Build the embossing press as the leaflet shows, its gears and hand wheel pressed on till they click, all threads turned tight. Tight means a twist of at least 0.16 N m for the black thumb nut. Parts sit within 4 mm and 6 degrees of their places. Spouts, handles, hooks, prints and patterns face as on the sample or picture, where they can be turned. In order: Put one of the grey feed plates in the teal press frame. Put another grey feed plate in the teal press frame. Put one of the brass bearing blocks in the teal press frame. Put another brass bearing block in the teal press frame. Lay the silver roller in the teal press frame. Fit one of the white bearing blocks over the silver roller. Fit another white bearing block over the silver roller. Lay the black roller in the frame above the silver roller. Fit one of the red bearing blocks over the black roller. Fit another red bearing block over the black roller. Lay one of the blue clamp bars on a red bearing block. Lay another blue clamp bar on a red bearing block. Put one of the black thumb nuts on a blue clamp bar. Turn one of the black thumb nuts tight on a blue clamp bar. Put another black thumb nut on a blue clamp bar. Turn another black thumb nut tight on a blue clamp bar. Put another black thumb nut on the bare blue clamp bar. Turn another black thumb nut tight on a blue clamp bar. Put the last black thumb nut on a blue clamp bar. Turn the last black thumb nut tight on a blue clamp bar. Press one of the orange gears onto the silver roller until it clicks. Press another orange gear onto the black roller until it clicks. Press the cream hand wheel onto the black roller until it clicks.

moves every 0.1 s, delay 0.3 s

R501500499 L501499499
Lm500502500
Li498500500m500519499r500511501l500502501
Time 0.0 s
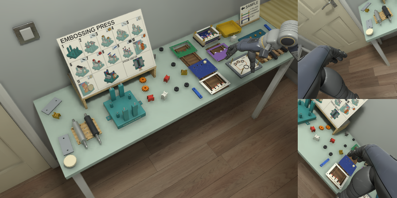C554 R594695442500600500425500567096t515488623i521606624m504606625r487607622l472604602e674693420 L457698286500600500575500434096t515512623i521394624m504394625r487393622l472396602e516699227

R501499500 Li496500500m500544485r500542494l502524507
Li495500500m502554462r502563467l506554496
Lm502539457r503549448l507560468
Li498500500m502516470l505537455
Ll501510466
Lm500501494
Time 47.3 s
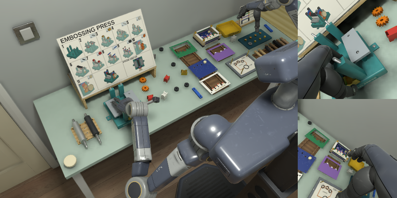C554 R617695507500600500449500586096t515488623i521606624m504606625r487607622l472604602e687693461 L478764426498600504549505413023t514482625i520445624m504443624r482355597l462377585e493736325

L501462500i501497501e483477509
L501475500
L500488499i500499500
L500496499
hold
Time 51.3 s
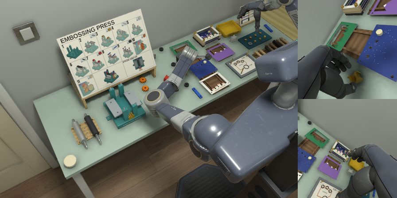C554 R618695507500600500449500586096t515488623i521606624m504606625r487607622l472604602e687693461 L551766502500600500498500400033t515477624i521429625m504429625r488429622l473427609e509719408

hold
hold
hold
L499498498
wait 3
L499503498
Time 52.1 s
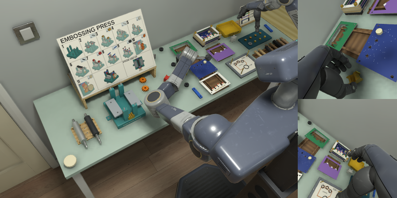C554 R618695507500600500449500586096t515488623i521606624m504606625r487607622l472604602e687693461 L551767502500600500498500400033t515477624i521429625m504429625r488429622l473427609e509719408

L499507498
L499511498
L499513498
L499512498
L500508498
L500504499
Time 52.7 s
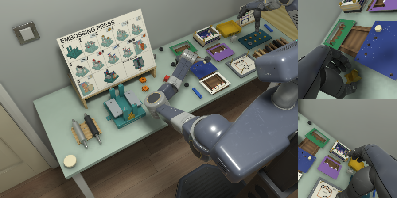C554 R618695507500600500449500586096t515488623i521606624m504606625r487607622l472604602e687693461 L551770501500600500498500400033t515477624i521429625m504429625r488429622l473427609e509721407

hold
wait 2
Lt500491501i501504501m499505501r500502500l500502500
Lt501487499i501509498m500509497
Lt501486499i500510498m500509497
Lt502484497i499509497m500509496
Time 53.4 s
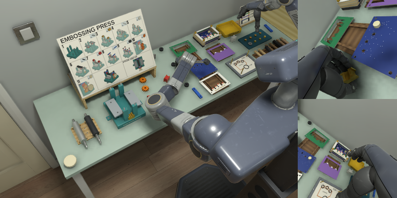C554 R618695507500600500449500586096t515488623i521606624m504606625r487607622l472604602e687693461 L551774501500600500498500400033t515477624i521429625m504429625r488429622l473427609e510723406

Lt502482495i499509497m500509496
L500499498t501482495
Lt500482495i500509497m501508496
Lt499481494
hold
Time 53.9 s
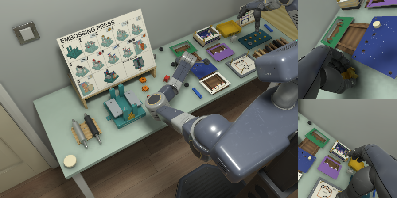C554 R618695507500600500449500586096t515488623i521606624m504606625r487607622l472604602e687693461 L551774501500600500498500400016t516467625i522436624m503437623r488430622l473429609e510723406

hold
L500498499
L499495499
L496489497500499500500
L492483494500498500500
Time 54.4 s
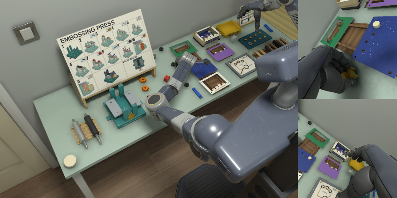C554 R618695507500600500449500586096t515488623i521606624m504606625r487607622l472604602e687693461 L551774501500600500498500400015t516467625i522437624m504437623r488431622l473429609e510723406

L483477490500497500500e485491494
L473473485500496500500e479490489
L462472480499494500500e475492482
L456473476499493499500e473493477
L452474474500493499500e472493474
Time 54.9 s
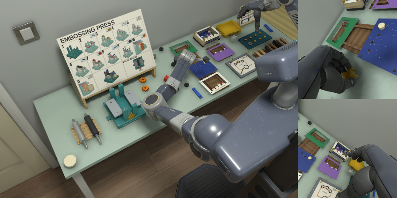C554 R618695507500600500449500586096t515488623i521606624m504606625r487607622l472604602e687693461 L547767499500600500501500400015t516467625i522437624m504437623r488431622l473429609e506720405

L451476473500493500500
L450478472499492500500
L449479472499492500500
L448480473499492500500e481493471
L449481472499492500500e483491472
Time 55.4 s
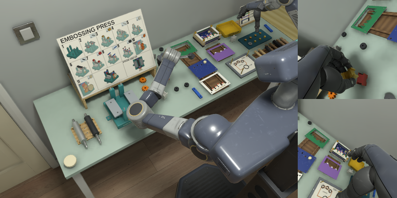C554 R617695507500600500449500586096t515488623i521606624m504606625r487607622l472604602e687693461 L523753487501600500513500401015t516467625i522437624m504437623r488431622l473429609e491717391

L449481472499492500500e485492471
L449480473499493500500e488492474
L449479473499493500500e490492476
L450480473500492500500e491491477
L453482474500492500500e493492480
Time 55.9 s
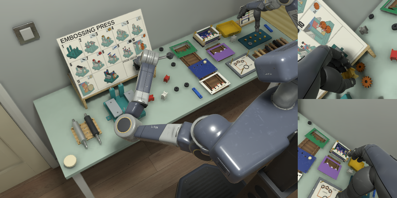C554 R617695507500600500449500586096t515488623i521606624m504606625r487607622l472604602e687693461 L494742472501600499529498404015t516467625i522437624m504437623r488431622l473429609e481714374

L457487476499493500500e495493483
L465498481499495500500e497498486
L476508486500496500500e499504489
L487516492
L494520496500499501500
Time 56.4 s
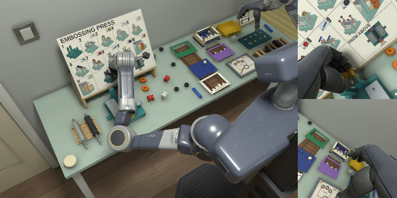C554 R617695507500600500449500586096t515488623i521606624m504606625r487607622l472604602e687693461 L468733458502600498542497409015t516467625i522437624m504437623r488431622l473429609e477710362

L499517498
L500510499
L501504499
L501501499
hold
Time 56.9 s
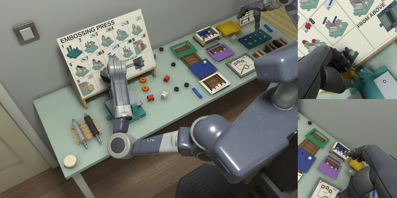C554 R617695507500600500449500586096t515488623i521606624m504606625r487607622l472604602e687693461 L460741454501600498545497411015t515467625i522437624m504437623r488431622l473429609e477714357

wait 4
L501499500
hold
hold
hold
L501499498499499499500
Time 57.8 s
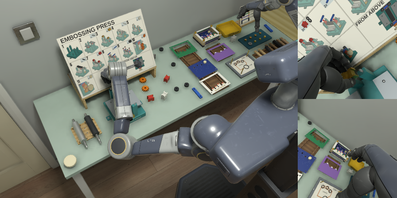C554 R617695507500600500449500586096t515488623i521606624m504606625r487607622l472604602e687693461 L460742454501600498545497411015t515467625i522437624m504437623r488431622l473429609e477715357

L501500498498498497500
L500502499497498497500
L500504499497498497500
L501505499
L501504499
L501503499
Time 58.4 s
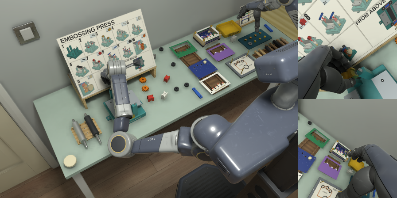C554 R617695507500600500449500586096t515488623i521606624m504606625r487607622l472604602e687693461 L461743454505600494547493412015t515467625i522437624m504437623r488431622l473429609e477714359

L500502499
hold
hold
hold
L501501499t500488497i500506499m500505498
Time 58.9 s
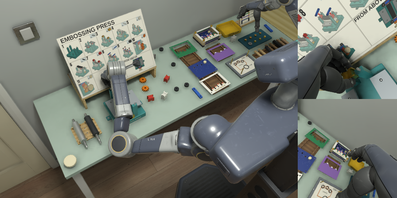C554 R617695507500600500449500586096t515488623i521606624m504606625r487607622l472604602e687693461 L461746454506600493548491413015t515467625i522437624m504437623r488431622l473429609e478715359

L501504498
L500508498503500502500i499506498
L501511498507500505500
L502511496511499507500t500487496e506519479
L502509496513500508500
L502509496514500509500
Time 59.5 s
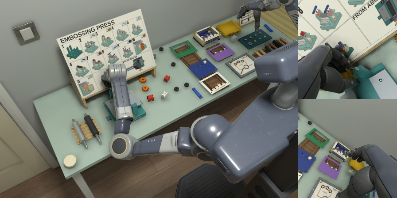C554 R617695507500600500449500586096t515488623i521606624m504606625r487607622l472604602e687693461 L460748454504600497548495412016t516468626i522437624m504437623r488431622l473429609e478717358

L502510497514500509500
L501512497512500507500
L501514498509500506500
L500516499
L500518499
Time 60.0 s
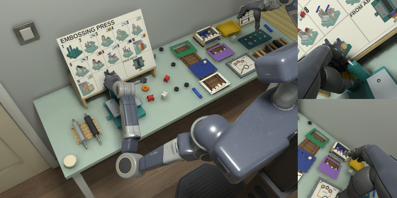C554 R617695507500600500449500586096t515488623i521606624m504606625r487607622l472604602e687693461 L461754453489597521547524415016t515467625i522435624m503436624r488431622l473429609e484731346

L500517499499500499500i500506498e503504500
L500513500t500492498e501501501
L500507500m500505498
L500505499r500501500
Li499505499
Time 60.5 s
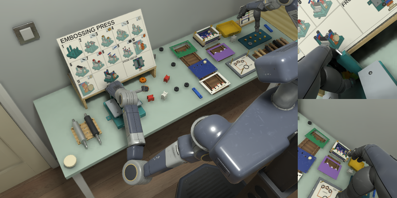C554 R617695507500600500449500586096t515488623i521606624m504606625r487607622l472604602e687693461 L461763453486596525546528416017t515467625i522435625m503435624r488431622l473429609e490738342

hold
hold
Lt500495499i500502499m500502499
Lt500499500i501500500m500499500
Lt500501500i500498500m500498500r500498500l500498500
Lt500502500i500497500m500497500r500496500l500497500
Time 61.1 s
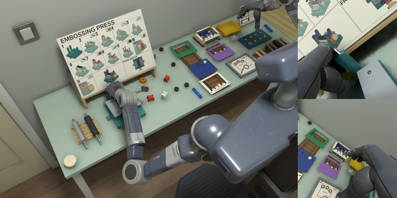C554 R618695507500600500449500586096t515488623i521606624m504606625r487607622l472604602e687693461 L461763453486596525546528416018t515469625i522436625m503436624r488431622l473429609e490738342

Ll500499500
Ll500502500
Li500499500m500497500l500504500
Lm500497501
Lm500496501l500502500
hold
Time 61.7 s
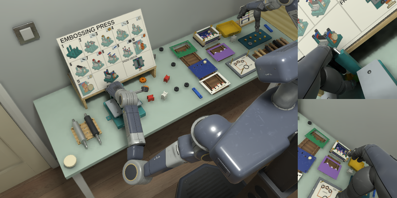C554 R618695507500600500449500586096t515488623i521606624m504606625r487607622l472604602e687693461 L461763453485596525546529416023t515471626i522432624m503435623r488427622l472427609e490738342

Lm500496501
L500501499m500495501
L501495499
L501486499i500501500
L500471499m499496501r500501500
L500457499i500503500r500502500e484478505
L501450499t500504499i500503500m500502500r500504500e482473507
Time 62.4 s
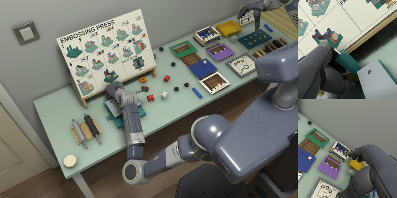C554 R617695507500600500449500586096t515488623i521606624m504606625r487607622l472604602e687693461 L461763453485596524546528416024t515471626i522431624m503433624r488427622l472431609e490738342

L501449499t500503499i499502501m501504500r500505500e483472509
L501458499t500502499i499500501
L501472499
L500485499i500499500
L500494499t500499500i500499500
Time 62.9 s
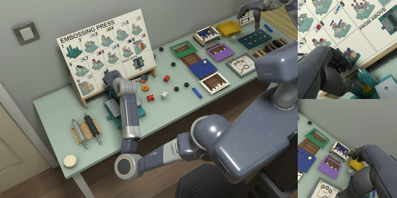C554 R617695507500600500449500586096t515488623i521606624m504606625r487607622l472604602e687693461 L461741453486596525546529416026t515474625i522434625m503431625r488431622l472431609e482727344

hold
hold
hold
hold
L500500499
hold
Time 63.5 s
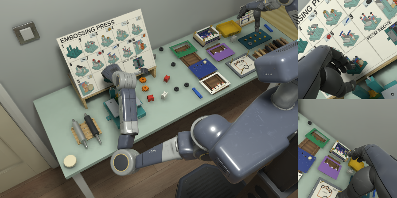C554 R617695507500600500449500586096t515488623i521606624m504606625r487607622l472604602e687693461 L461733453486596525546529416025t515473624i521433625m503433625r488433622l472431609e480723346

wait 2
Lt500504501i500494501m501498501r500501500
Lt500516502i501482502m501488502r501512493l501506498
Lt500529501i502471501m501474502r501523476l505522488
Lt500532497i502472498m502468500r502525457l507531468
Lt500523496i501482497m502474498r500512459l505522460
Li501490497r501503475l501506469
Ll500499483
